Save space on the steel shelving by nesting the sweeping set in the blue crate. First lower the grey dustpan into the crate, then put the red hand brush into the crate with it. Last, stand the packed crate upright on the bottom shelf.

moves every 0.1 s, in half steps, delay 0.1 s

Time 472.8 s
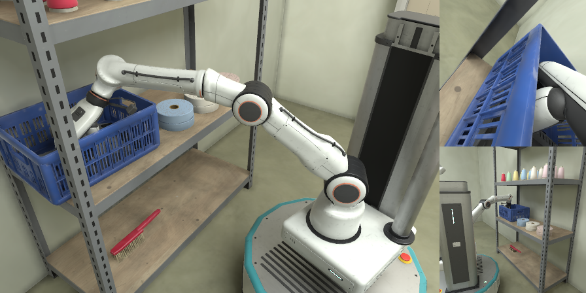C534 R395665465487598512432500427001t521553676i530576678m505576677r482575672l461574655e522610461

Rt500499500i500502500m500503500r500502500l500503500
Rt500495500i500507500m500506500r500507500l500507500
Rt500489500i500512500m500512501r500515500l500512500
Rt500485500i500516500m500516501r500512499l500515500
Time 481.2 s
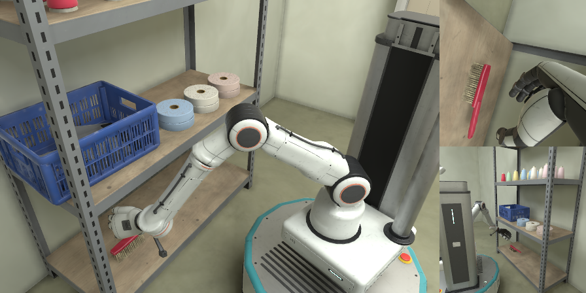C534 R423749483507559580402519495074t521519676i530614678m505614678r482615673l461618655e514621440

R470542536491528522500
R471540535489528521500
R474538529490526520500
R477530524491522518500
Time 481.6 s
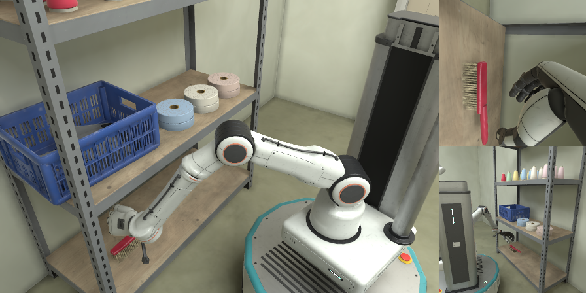C534 R418761491516566573401506516074t521519676i530614678m505614678r482615673l461618655e508634443

R479524519491518513500
R483520516492516512500
R488512510494510508500
R495504504
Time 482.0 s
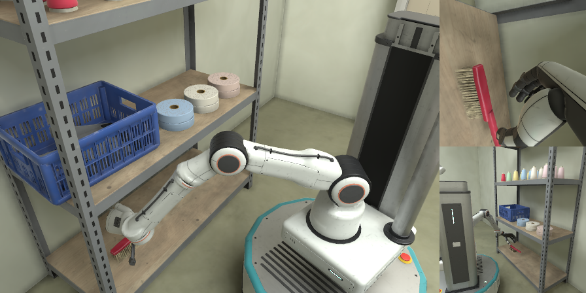C534 R415767494520572566405499530074t521519676i530614678m505614678r482615673l461618655e506642445

hold
hold
hold
hold
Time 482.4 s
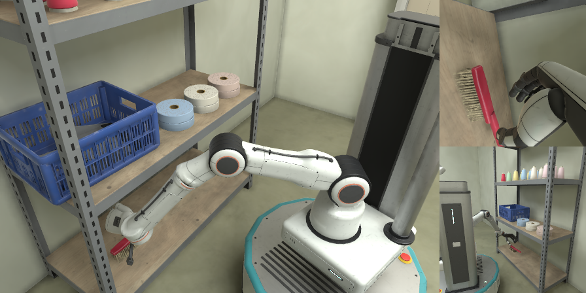C534 R414767494520573566405498530074t521519676i530614678m505614678r482615673l461618655e506641445

R497508505495510504500t500504500i500497500m500497500r500497500l500498500
R492518512489518508500t500506500i500492500m500492500r500492500l500493500
R488526514486524511500i500495500m500495500r500495500l500490500
R488526514483526511500t500504500i500496500m500495500r500495500l500496500
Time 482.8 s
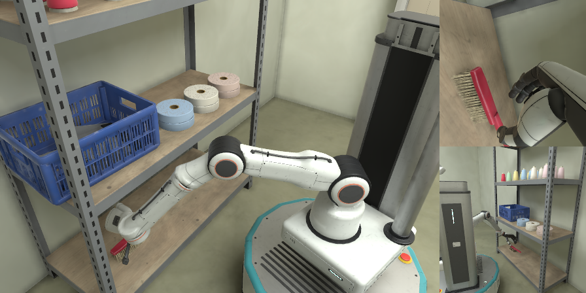C534 R413772496523578558409496542063t522524676i530608678m505608678r482609673l461611655e504647447

R489526512482526513500t500503500i500496500m500496500r500496500l500497500
R489528512485524512500t500503500
R492534507492514507500t500499500i500501500m501500500
R495540504t500508499i500497500m500498500
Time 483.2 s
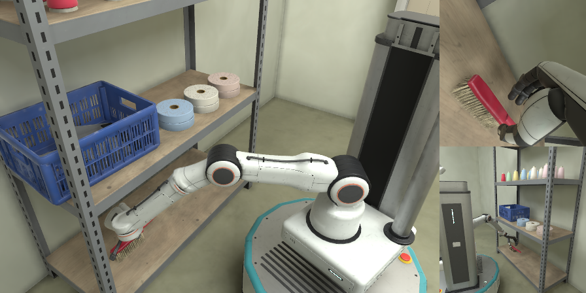C534 R411779497526585545418496557057t522527676i530605678m506605678r482605673l461608655e503656449

R497536501t500501500i500499500m500499500
R500526500t500505500i500498500
R500512500t500498500m500501500
Rt500499500
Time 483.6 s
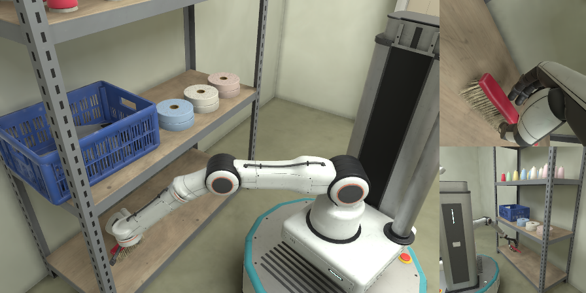C534 R411786497526585545418495557052t522531676i530604678m506604678r482605673l461608655e503663449

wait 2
Rt500501500i500499500m500497500r500497500l500498500
Rt500503500i500496500m500495500r500495500l500496500
Rr500495500
Rt500503500i500496500m500495500r500495500l500496500
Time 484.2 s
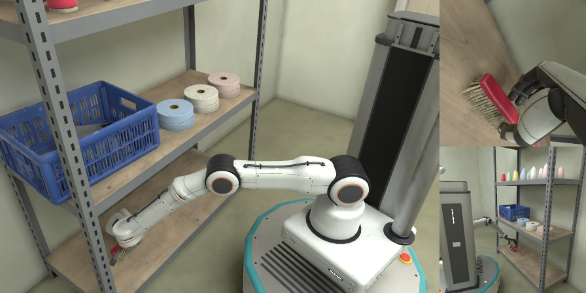C534 R411786498526585545418495557049t522531676i529601678m506601678r482601673l461605655e503662449

Rt500503500i500496500m500495500r500495500l500496500
Rm500495500r500495500l500495500
Rt500503500i500496500m500495500r500495500l500496500
Rt499503500i500497500m500495500r500495500l500495500
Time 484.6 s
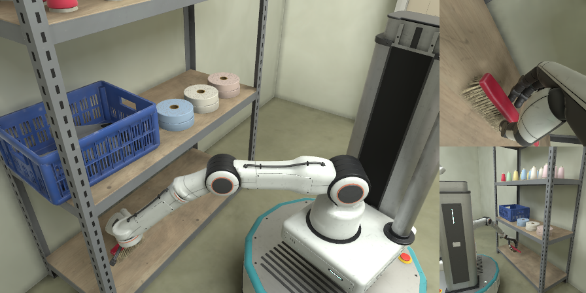C534 R411786498526585545418495557041t522534676i529597678m506595678r482595673l461600655e503662449

Ri500496500m500499500r500495500l500495500
Rt500503500i500496500m500502500r500495500l500495500
Rt500504500m500502500r500495500l500495500
Ri500501500r500495500l500495500
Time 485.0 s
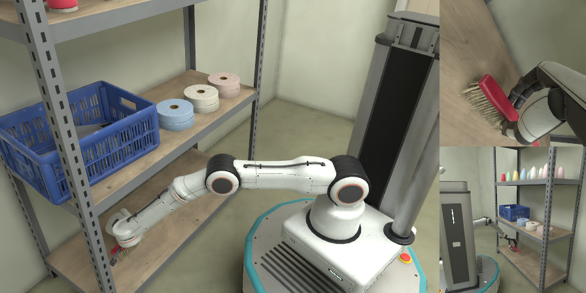C534 R411786498526585545418495557035t521537676i529592678m506594678r482589673l461594655e503662449

Rt500505499i500497499m500498499r500501500l500498500
Rt501517495i500490497m500494498r500502500
Rt503529491i500483495m500491497
Rt503531490i499482495m500490497
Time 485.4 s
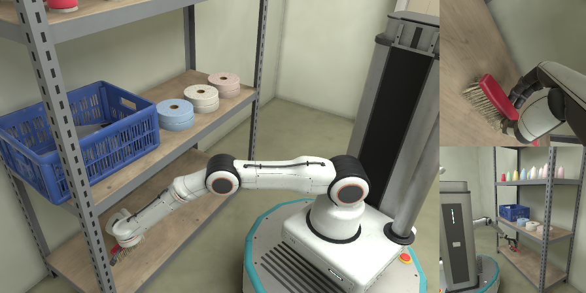C534 R411786498526585545418495557031t521541676i530593678m506593677r482588673l461591655e503663449

Ri499481495m501489497r500499500l500499500
Ri499480494
hold
hold
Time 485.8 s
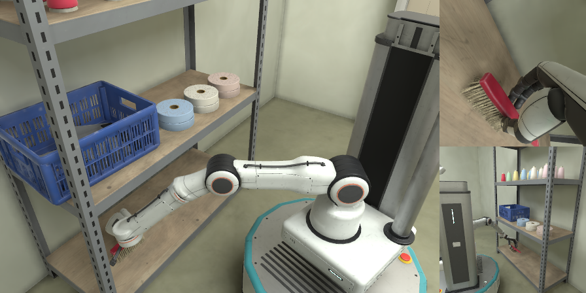C534 R411786498526585545418495557030t522542676i530592678m506593678r482587673l461590655e503662449

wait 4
R500494500
R501484498
R504472497
R513462491
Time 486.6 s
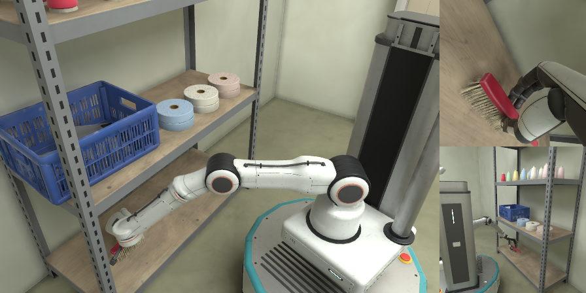C534 R411783497526585545418495557030t522541676i530592678m506593678r482587673l461590655e503660449

R524458483
R528460481
R525466481
R515480488
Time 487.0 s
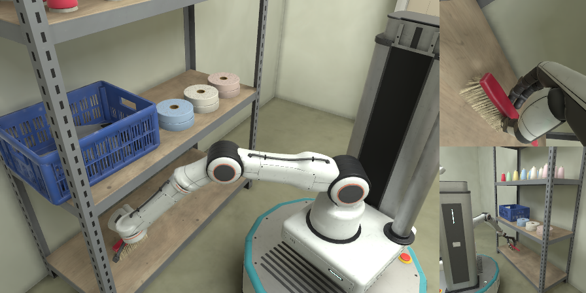C534 R416776494525586545418495556030t522541676i530592678m506593678r482587673l461590655e504647447

R505490496
hold
hold
hold
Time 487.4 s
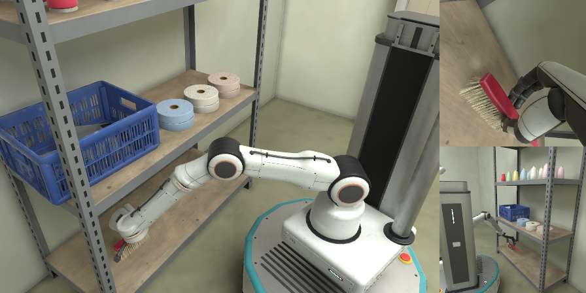C534 R417775493526585545418495557030t522541676i530592678m506593678r482587673l461590655e504646447

hold
R509480491500492500500
R520462479500482500500
R531442466498472499500
R540436462496468498500
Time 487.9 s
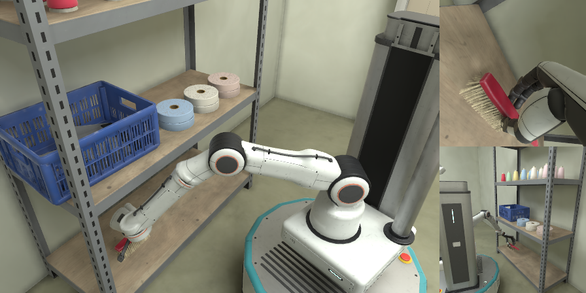C534 R419770490521585547413495549030t522541676i530592678m506593678r482587673l461590655e508634446

R542432458497464496500
R542436457496464494500
R541440460496464491500
R538444461497464489500
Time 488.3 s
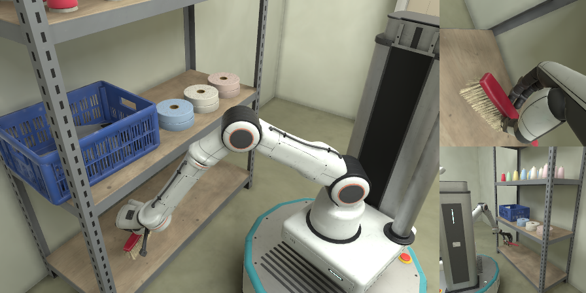C534 R427756481510586550403498523030t522541676i530592678m506593678r482587673l461590655e518614445

R536450465496464487500
R532456467496464487500
R529458470496466487500
R528462472497466487500
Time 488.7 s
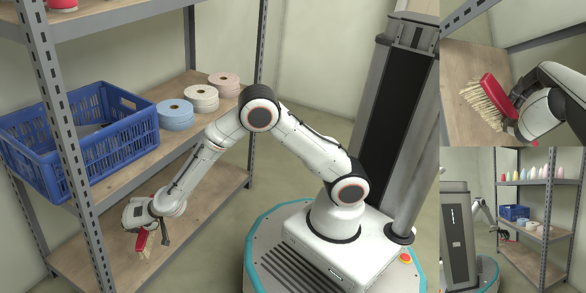C534 R434746474503586550400506495030t522542676i530592678m506593678r482587673l461590655e528601446

R527464473497464487500
R526466475497464487500
R523468476497466487500
R521472477497464489500
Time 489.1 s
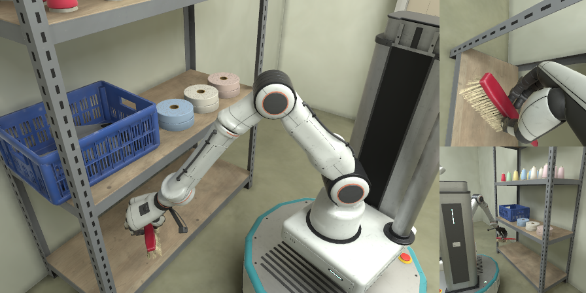C534 R439739467498587549406515469030t522542676i530592678m506593678r482587673l461590655e536594448

R521472477497462492500
R522472480496464494500
R522470480496464495500
R523472481496462495500
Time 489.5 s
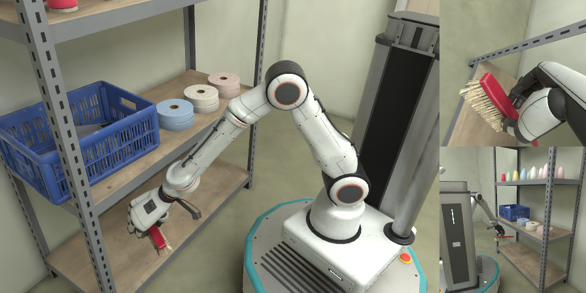C534 R443733462489588546420519443030t522542676i530592678m506593678r482587673l461590655e543589449

R521470481494462499500
R520468483493464501500
R520466483493464501500
R517464484490462502500t504529491m500488496
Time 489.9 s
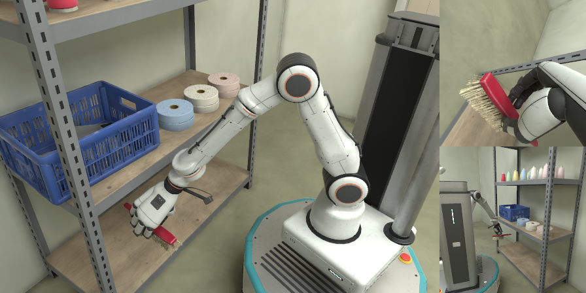C534 R447726457477590537439517422030t522542676i530592678m506593678r482587673l461590655e549585451

R518462487490464502500
R518462487492464503500
R518462487494462504500
R518462491492464503500
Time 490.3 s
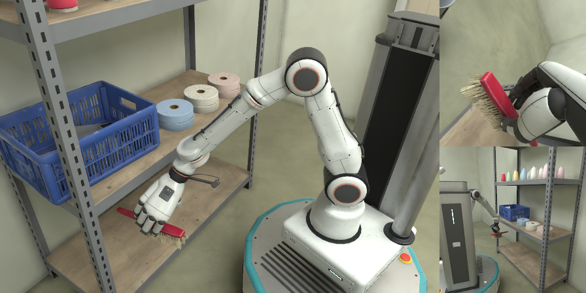C534 R451718453466591524463510408030t523541676i530592678m506592678r482587673l461590655e554583454

R520458492492464503500
R520458492494464504500
R519456494494462504500t501529490i499479493
R520456497495462502500
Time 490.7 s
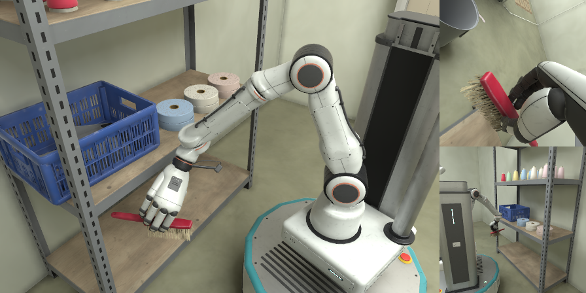C534 R455710450458591508490505401030t523541676i530592678m506592678r482587673l461590655e557582455

R520454497496462500500
R519452498496464500500
R520448501494464499500
R519442503494462499500
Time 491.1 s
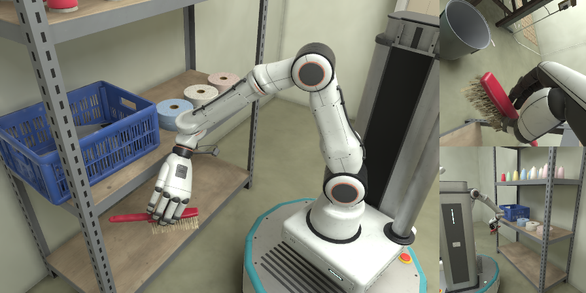C534 R460700448457590493518501402030t523541676i530592678m506592678r482587673l461590655e558582457

R517434506495462502500
R515424510494464504500
R508412515492468503500
R502406519492472503500
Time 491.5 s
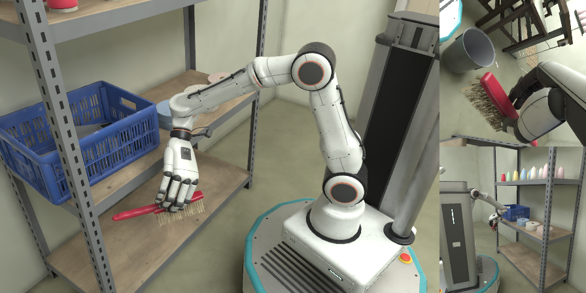C534 R464685449460589477545497411030t523541676i530592678m506592678r482587673l461590655e558582458

R494400521492478503500
R489402521492484503500
R484404523492490503500
R478402525490494502500
